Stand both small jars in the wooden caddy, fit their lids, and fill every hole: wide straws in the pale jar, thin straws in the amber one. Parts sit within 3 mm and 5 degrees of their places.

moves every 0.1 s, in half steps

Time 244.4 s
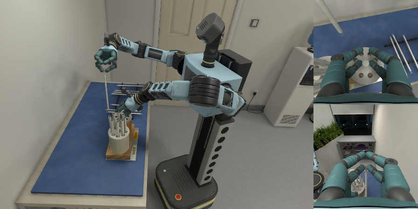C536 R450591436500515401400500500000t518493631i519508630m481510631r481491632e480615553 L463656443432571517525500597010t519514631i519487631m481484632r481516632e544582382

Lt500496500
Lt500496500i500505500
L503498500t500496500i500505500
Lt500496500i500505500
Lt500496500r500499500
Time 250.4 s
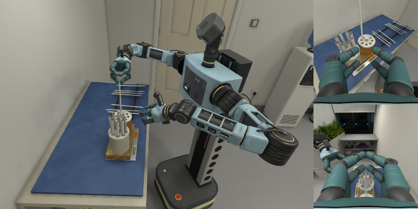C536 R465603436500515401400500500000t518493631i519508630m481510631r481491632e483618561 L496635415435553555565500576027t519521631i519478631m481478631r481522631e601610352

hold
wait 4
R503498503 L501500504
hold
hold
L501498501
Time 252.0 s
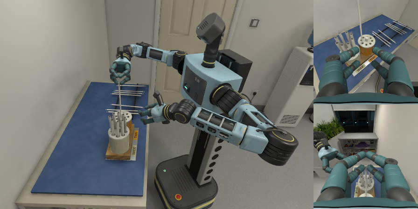C536 R465605435500517401400500500000t518493631i519508630m481510631r481491632e483617560 L496635415435553555565500576027t519521631i519478631m481478631r481522631e600609352

R503526503
R503540503
R503556503
R501576501e506528508
R501592501e507532510
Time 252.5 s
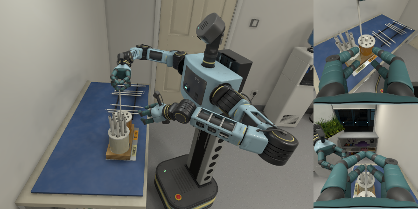C536 R465614435500517401400500500000t518493631i519508630m481510631r481491632e484621561 L496635415435553555565500576027t519521631i519478631m481478631r481522631e600609352

R503600503
R503598503
R503580503
R503562503
R503536503
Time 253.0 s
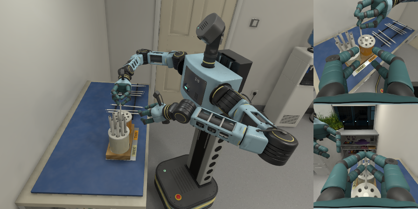C536 R465634435500517401400499500000t518493631i519508630m481510631r481491632e485630563 L496635415435553555565500576027t519521631i519478631m481478631r481522631e600609352

hold
hold
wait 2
Rt500499500i500500499m500498499r500503499
Rt500495500i500504500m500501499r500498499
R501498501t500493501i500506501m500504500r500496500
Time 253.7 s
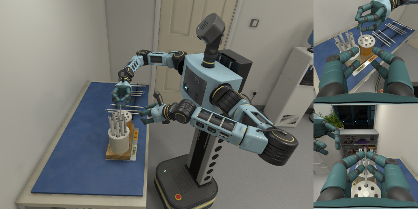C536 R465636435500517401400500500002t518491631i519509630m481511631r481489631e486631563 L496635415435553555565500576027t519521631i519478631m481478631r481522631e600609352

Ri500506501m500504500r500495500
Rt500496500
Rr500498500
hold
R501498504
R500496520501500499500
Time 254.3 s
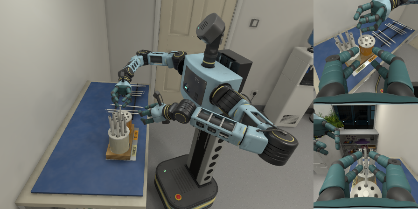C536 R465636435500517401400500500013t519485631i519514631m481515631r481485631e486631563 L496635415435553555565500576027t519521631i519478631m481478631r481522631e600609352

R497498538504504496500
R487510554514512486500
R477524561522518474500
R469538567530524465500
R463544570535528461500
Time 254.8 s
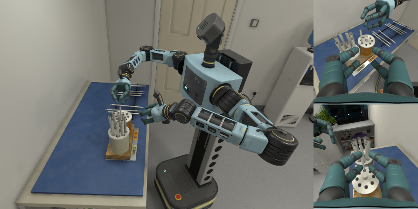C536 R461640447493531405402515512013t519485631i519514631m481515631r481485631e490626571 L496635415435553555565500576027t519521631i519478631m481478631r481522631e600609352

R463548573537530461500
R463548573537532461500
R463546573537532461500
R463546570536532460500
R465546569536532460500e501482504
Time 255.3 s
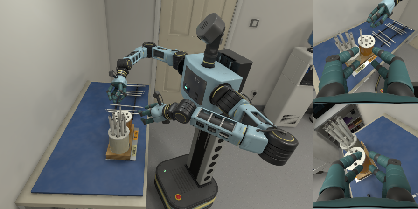C536 R452651463486557419416536540013t519485631i519514631m481515631r481485631e494621576 L496635415435553555565500576027t519521631i519478631m481478631r481522631e600609352

R466548567536532460500
R466546567537534461500
R467548566536534463500
R466548564536536463500
R469550564536536463500
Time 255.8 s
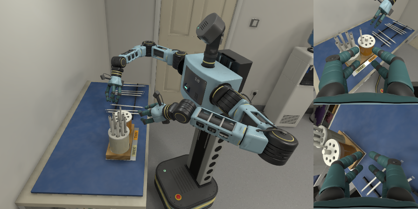C536 R445663478489580440442544569013t519485631i519514631m481515631r481485631e493619575 L496635415435553555565500576027t519521631i519478631m481478631r481522631e600609352

R467550566536536463500
R466552567535536464500
R465554569536536465500
R466554570538536467500
R466554570539536468500
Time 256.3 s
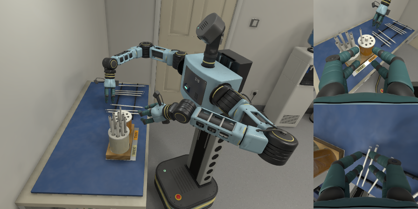C536 R437675494500594465475534591013t519485631i519514631m481515631r481485631e489619570 L496635415435553555565500576027t519521631i519478631m481478631r481522631e600609352

R466552567540536469500
R469550561539532474500
R471546556536528477500e471502450
R478536543528522482500e477498458
R484526531520516488500e484500468
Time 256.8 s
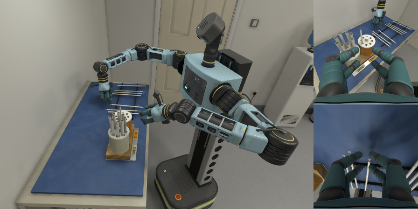C536 R431685506514598488501512599013t519485631i519514631m481515631r481485631e483620561 L495635415435553555565500576027t519521631i519478631m481478631r481522631e600609352

R493514519511510494500
R497504509
hold
hold
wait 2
R508510500500504500500
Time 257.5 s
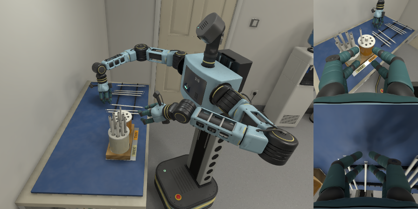C536 R430686508515598491504509600013t519485631i519514631m481515631r481485631e482620559 L496635415435553555565500576027t519521631i519478631m481478631r481522631e600609352

R514520500500506500500
R516522501500508500500
R511518500
R506514500
R504512499
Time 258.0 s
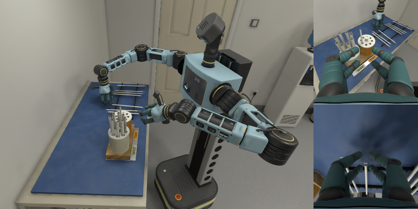C536 R432690508515598490508509599013t519485631i519514631m481515631r481485631e483622560 L496635415435553555565500576027t519521631i519478631m481478631r481522631e600609352

R503510500
R503508500
R503506500
hold
hold
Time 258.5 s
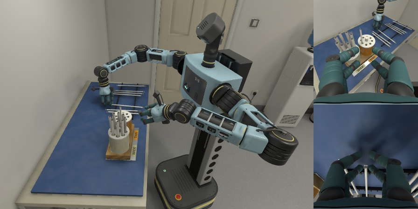C536 R433692508515598490508509599013t519485631i519514631m481515631r481485631e483622560 L496635415435553555565500576027t519521631i519478631m481478631r481522631e600609352

hold
Rt500505500i500495500m500494500r500506500
hold
Rt500505500i500495500m500494500r500506500
Rt500505500i500495500m500499499r500501499
Rt500505500i500495500m500500499r500501499
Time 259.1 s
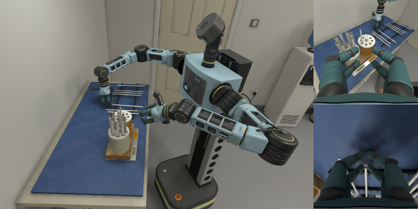C536 R433692508515598490508509599001t518491631i519509631m481511632r481489632e483622560 L496635415435553555565500576027t519521631i519478631m481478631r481522631e600609352

Rt500503500i500497500m500497499r500503499
Rt500500499i500498498m500494498r500507498
Rt500500499i500498498
Rr500506498
hold
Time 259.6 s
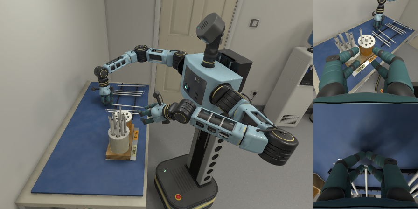C536 R433692508515598490508509599000t518493631i519507630m481510631r481490632e483622560 L496635415435553555565500576027t519521631i519478631m481478631r481522631e600609352

hold
R501474501
R504448499497498503500
R514418486486492512500
R529402473474484522500
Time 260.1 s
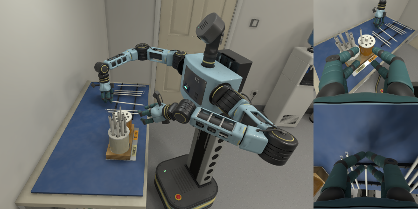C536 R433683506511598486505513599000t518493631i519507630m481510631r481490632e484620562 L495635415435553555565500576027t519521631i519478631m481478631r481522631e600609352

R540388458462478530500
R547382451457476533500
R553378445453474535500
R555374442453474535500
R557372441453472535500
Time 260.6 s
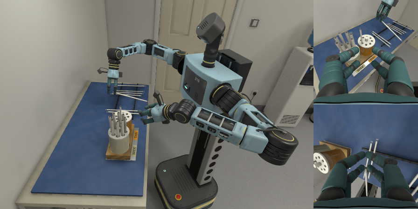C536 R443657494491590457481541589000t518493631i519507630m481510631r481490632e494617576 L496635415435553555565500576027t519521631i519478631m481478631r481522631e600609352

R557372441455468535500
R558374439457464536500
R560374438461462538500
R561374437463462539500e516482510
R561374437463462539500
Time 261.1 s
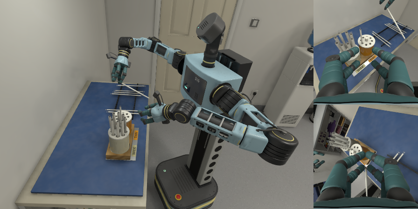C536 R455630480483569430446553565000t518493631i519507630m481510631r481490632e501614582 L496635415435553555565500576027t519521631i519478631m481478631r481522631e600609352

R558384434463460539500
R554394430463460539500
R548408424465462542500
R542422421467464543500
R535438417468466547500
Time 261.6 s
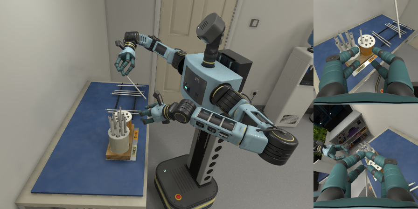C536 R465609464488546412417543534000t518493631i519507630m481510631r481490632e498612579 L496635415435553555565500576027t519521631i519478631m481478631r481522631e600609352

R531452413470468549500
R524466409468470550500
R519478408470470549500
R514484413471472547500
R513488423475474543500e459516444
